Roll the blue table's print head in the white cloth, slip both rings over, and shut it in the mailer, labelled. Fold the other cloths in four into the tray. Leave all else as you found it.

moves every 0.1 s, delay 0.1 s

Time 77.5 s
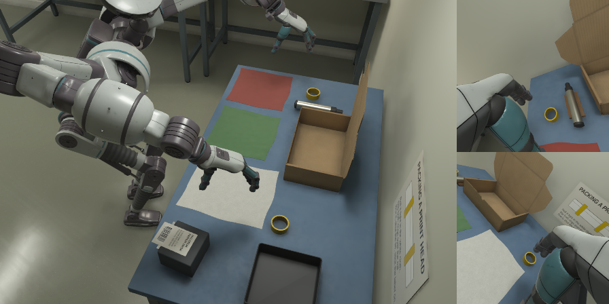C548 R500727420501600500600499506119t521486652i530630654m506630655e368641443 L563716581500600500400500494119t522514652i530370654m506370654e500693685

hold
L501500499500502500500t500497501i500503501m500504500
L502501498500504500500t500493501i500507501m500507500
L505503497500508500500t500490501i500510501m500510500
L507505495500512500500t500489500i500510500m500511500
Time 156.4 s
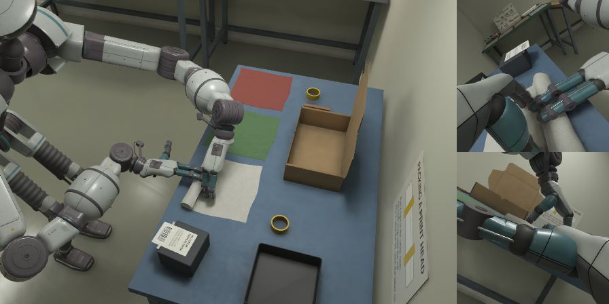C548 R459789467554583490579445472119t654501539i538679618m506689625e355756376 L487769459500600499525501597105t521505653i530379655m506379655e444732579

R493500503
R495500502
hold
R499501500
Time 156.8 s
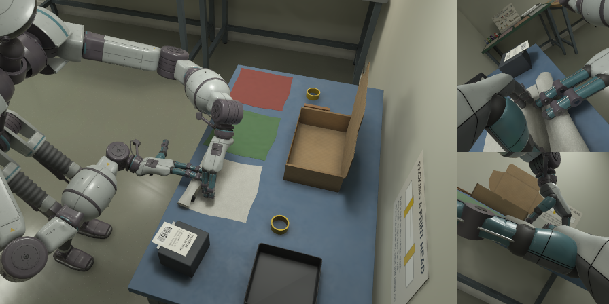C548 R456789468554583490579445472119t654501539i538679618m506689625e354756376 L487769459500600499525501597105t521505653i530379655m506379655e444732580

hold
hold
hold
R501501500 L500499500
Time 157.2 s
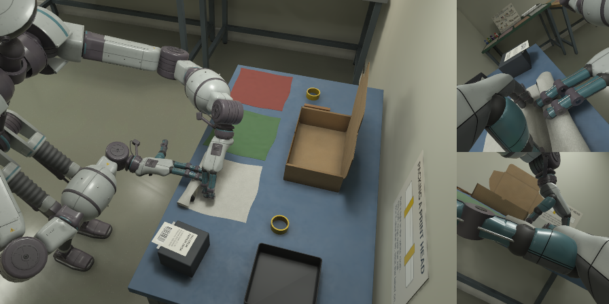C548 R456789468554583490579445472119t654501539i538679617m506689625e354757376 L487769459500600499525501597105t521505653i530379655m506379655e444732580

R502501500 L500497499
R503501499 L500493499
R504501499 L500490499501499500500
R504501498 L500488499501498500500
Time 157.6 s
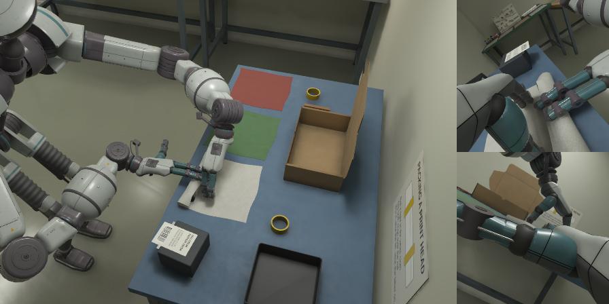C548 R457789468554583490579445472119t654501539i538679617m506689625e355756376 L487768459500600499525501597105t521505653i530379655m506379655e444731579

R504500499 L500487499e503490501
R505500498 L498488500500499500500
R505501499 L495489501
R505501499 L492491502
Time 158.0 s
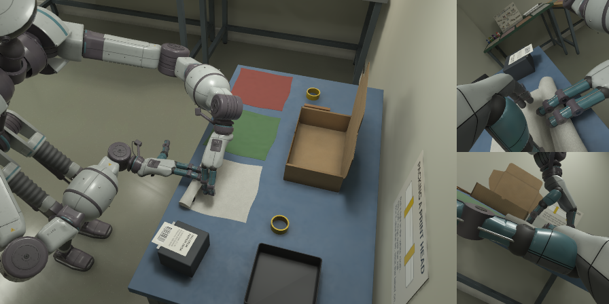C548 R458789467554584490579445472119t654501539i538678618m506689625e355756376 L486762459500600500523500597105t521505653i530379655m506379655e445728580

R504501499 L492491503
R504501499 L491493504
R505501499 L490495504
R505501499e504496500 L489497503
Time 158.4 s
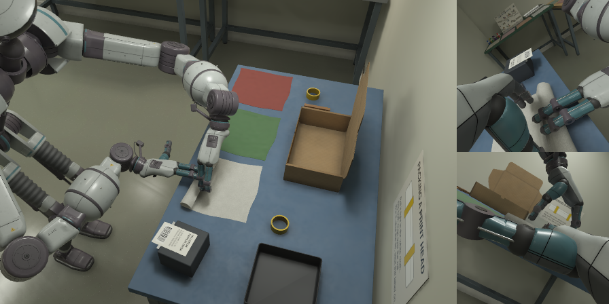C548 R460789466554584490579445472119t654501539i538678618m506689625e355756376 L483759460501600500523500597105t521505653i530379655m506379655e445727583

R505501498 L490499503
R504501498 L492500502
R503501499 L495501502
hold
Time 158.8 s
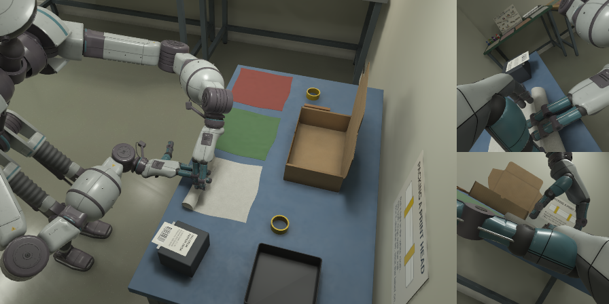C548 R462790466554583490579445472119t654501539i538678618m506689625e356755376 L479759461501600500523500597105t521505653i530379655m506379655e444727585

hold
R500501500
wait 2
L500502500
L501503500
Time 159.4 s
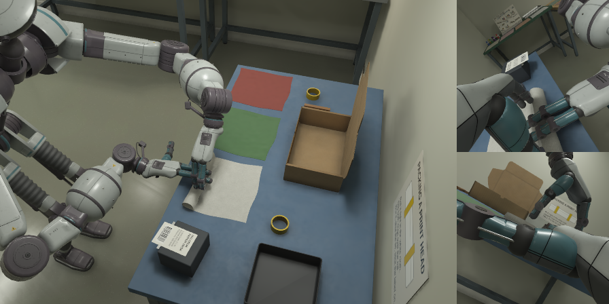C548 R462790466554583490579445472119t654501539i538678618m506689625e356755376 L479759461500600500523500597105t521505653i530379655m506379655e444728585

L502505500499500500500
L502505499
L503506499
L504505498
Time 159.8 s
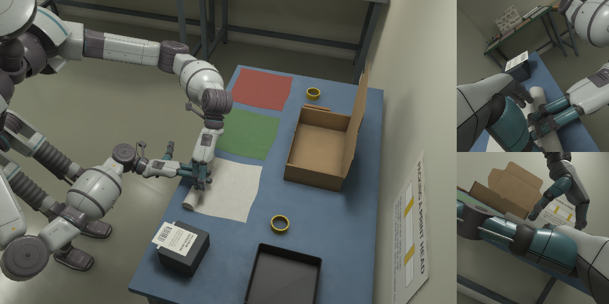C548 R462790466554583490579445472119t654501539i538678618m506689625e356755376 L479761461500600499523501597105t521505653i530379655m506379655e444729585

L505505498
L505505499
L505505499
L505505499
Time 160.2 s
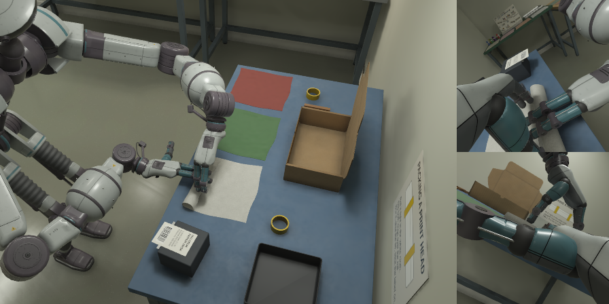C548 R462790466554583490579445472119t654501539i538678618m506689625e356755376 L481763460500600499523501597105t521505653i530379655m506379655e444730584

L504505498
L504505498
L503506499
L503506499
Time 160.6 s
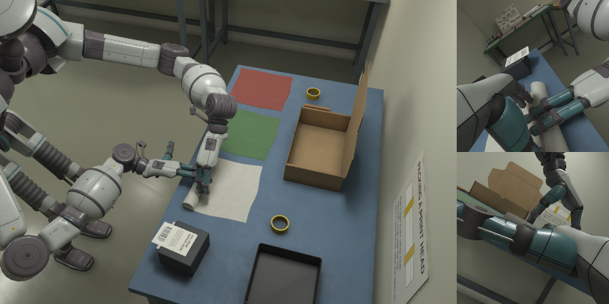C548 R462790466554583490579445472119t654501539i538678618m506689625e356755376 L483765460500600499523501597105t521505653i530379655m506379655e444730583

L502507499
L501507499
L500507500
L500507501
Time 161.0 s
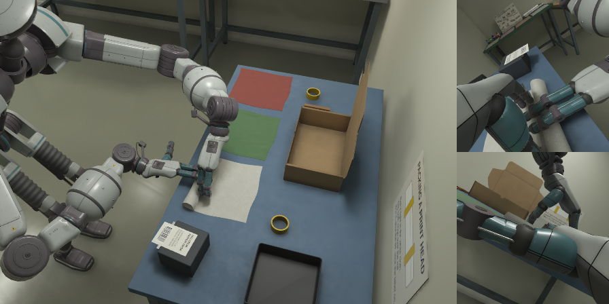C548 R462790466554583490579445472119t654501539i538678618m506689625e356755376 L484767459500600499523501597105t521505653i530379655m506379655e443732582

L500506501
L500505500
Lt502500500
hold
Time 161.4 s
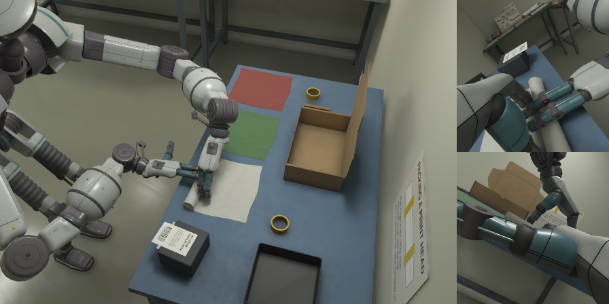C548 R462790466554583490579445472119t654501539i538678618m506689625e356755376 L484769460500600499523501597105t520505653i530379655m506379655e443732582

hold
R501501500
R502501499 L501501500
R504501499 L502501500t502500500
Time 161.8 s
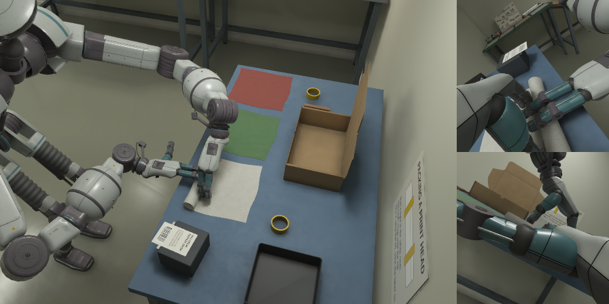C548 R462790466554583490579445472119t654501539i538678618m506689625e356755376 L484769459500600499523501597105t521505653i530379655m506379655e443732582

R505501498 L503500499
R506501499 Lt502500500
R506502498 L502500499t502500500e501497500
R506502498 L503500499e501497500
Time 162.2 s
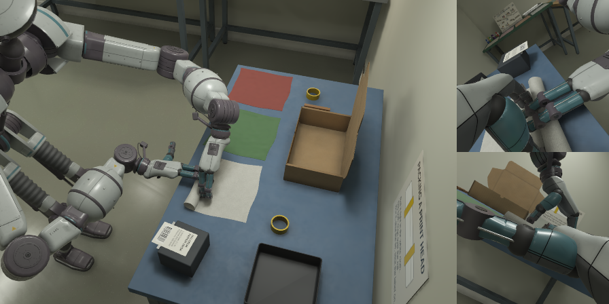C548 R464790465554583490579445472119t654501539i538678618m506689625e357755377 L485769459500600499523501597105t521505653i530379655m506379655e443732582

R506501498 Le501498499
R506501498i499498503 L502500499
R506501498i498496505 L503500499
R505501498
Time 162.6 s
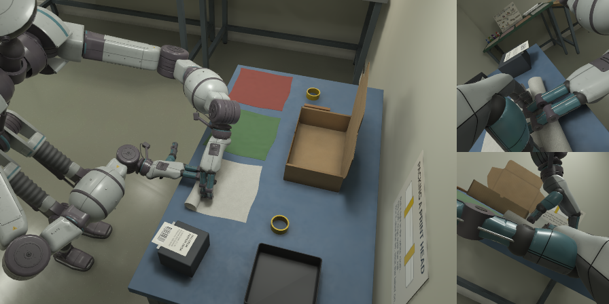C548 R466790465554583490579445472119t654501539i538679618m506689625e358755377 L486769459500600499523501597105t522505653i530379655m506379655e444732581

R505502499i498495506 L502500500
R504503499i499495506 L502500500t500501500
R504503499
Ri501496504 L501501499
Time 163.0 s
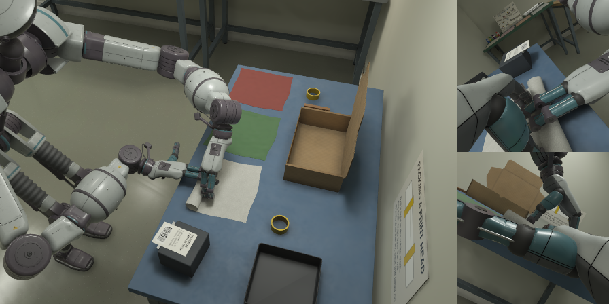C548 R468790464555583490579445472119t654501539i537677620m506689625e358755377 L486769459500600499523501597106t522505653i530379655m506379655e444731580

Ri502497502
Ri503499500
Ri502501498 Lt500499500
Ri501502498
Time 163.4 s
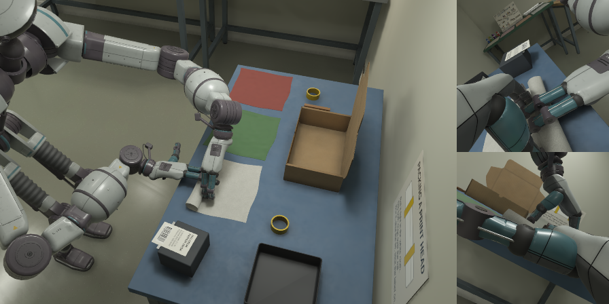C548 R468790464554583490579445472119t654501539i539676620m506689625e358755377 L487769459500600499523501597106t522506653i530379655m506379655e444731580

R500501500i499501499
hold
Ri499499501
R501500499 L501500500
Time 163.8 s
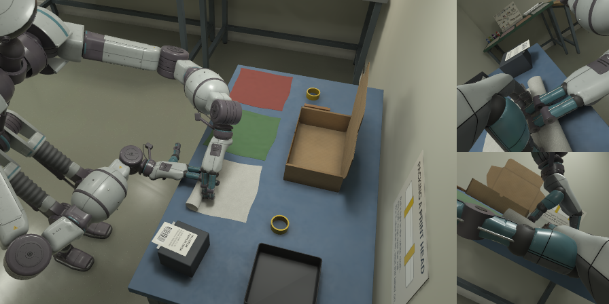C548 R468790464554584490579445472119t654501539i538678618m506689625e358755377 L487769459500600499523501597105t522505653i530379655m506379655e444731580

R503500499i499499501 L502500500
R505501498 L502500499
R506501498e504496500 L503500499
R507501498i500500501 L503500499
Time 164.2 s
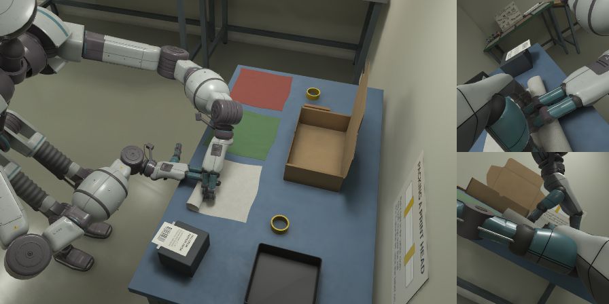C548 R470790464554584490579446472119t654501539i538677618m507689625e359754377 L487769458500600499523501597105t522505653i530379655m506379655e444731580

R507501498 L504499499
R507501498 L503500499
R507502497 L504500499
R507502498 L504500498
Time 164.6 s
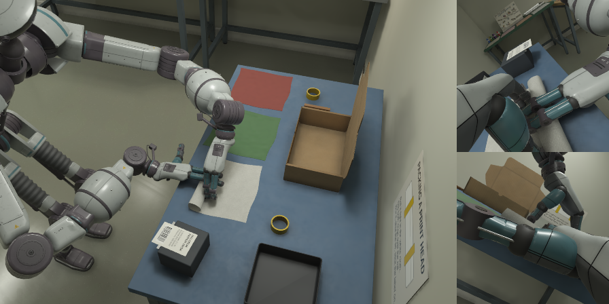C548 R473790463554583490579445472119t654501539i538679618m507689625e360754377 L489769458500600499523501597105t522505653i530379655m506379655e444731579

R507502498 L504500498
R507503498 L503500499
R507503498 L503500499
R505503498i499497503 L503500499
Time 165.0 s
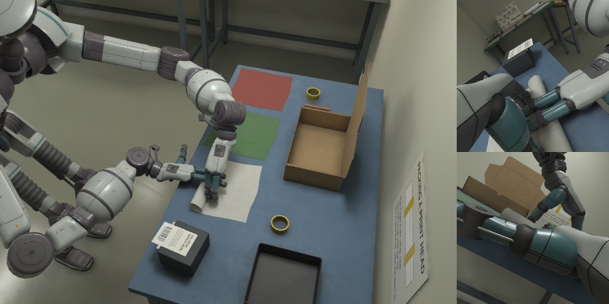C548 R475790462554583490579445472119t654501539i538679618m507689625e361753378 L490769458500600499523501597105t522505653i530379655m506379655e444731578

R504503499i499496505 L503500499
Ri499495506
hold
Ri499496505
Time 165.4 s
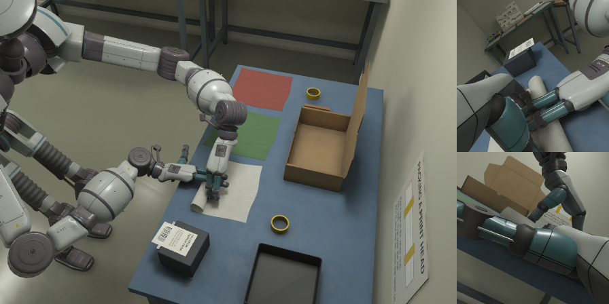C548 R476790462555583490579445472119t654501539i537676620m507689625e361753378 L491769457500600499523501597105t522505653i530379655m506379655e444731577

hold
Ri500498502
R501504499i501499501 L502500500
R503504499i501500500 L503500499
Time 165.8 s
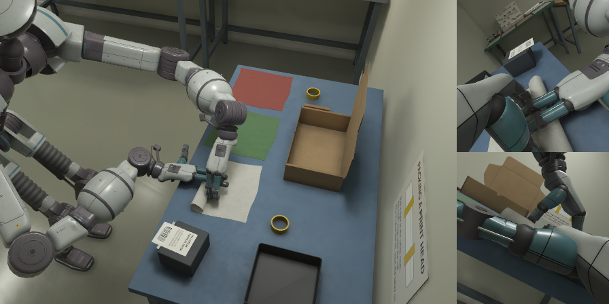C548 R476790462555583490579445472119t654501539i538676620m507689625e361753378 L491769457500600499523501597105t522505653i530379655m506379655e444731577

R505503498i501501499 L506498498
R508503498i500501499e505496501 L509497497
R510503497i499500500 L512495497
R511502497i498498502 L513494497
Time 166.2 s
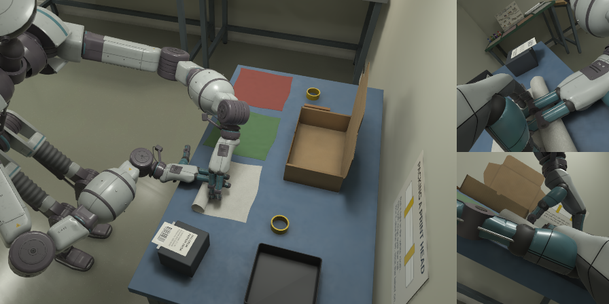C548 R479790461554583490579445472119t654501539i538679618m507689625e362752378 L494768457500600499523501597105t522505653i530379655m506379655e445729575

R510502497i498498503 L512493498
R509502497i499497504 L512492500
R508502497 L511491503
R508503498i500496505 L511490505
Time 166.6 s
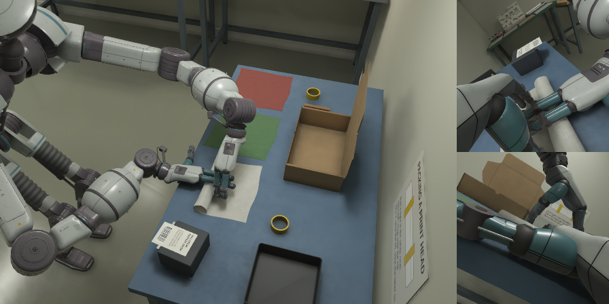C548 R483790460554583490579445472119t654501539i537677619m507689625e363752379 L498764457500600499523501597105t522505653i530379655m506379655e446727572

R508504498i501496504 L510489505
R507504498i502497502 L510489505e502490501
R507504497i502501498 L509489505
R507503498i502503496 L510489506
